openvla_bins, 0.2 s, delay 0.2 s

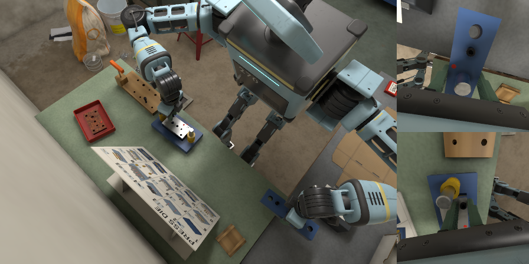R -110 -71 1000, -4 44 90, 49 -77 40, 20. L 312 283 828, -5 45 89, -63 68 -38, 56. Base. Camera 938, 4 -44 -89

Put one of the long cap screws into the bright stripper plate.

128 128 128 132 89 50 47 128 128 128 128 128 128 106 128 128 128
